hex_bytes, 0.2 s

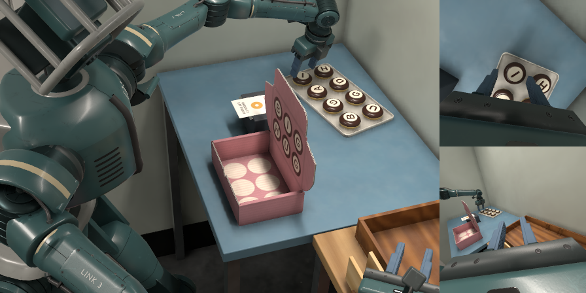R 287 765 642, 42 8 90, 90 -10 -41, 31. L 222 999 1515, -19 96 22, 78 1 62, 60. Base. Camera 1877, -1 65 76, 100 1 0

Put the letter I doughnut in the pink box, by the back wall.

8826B27F49A38D38C3BFA800800800800800800747800800800
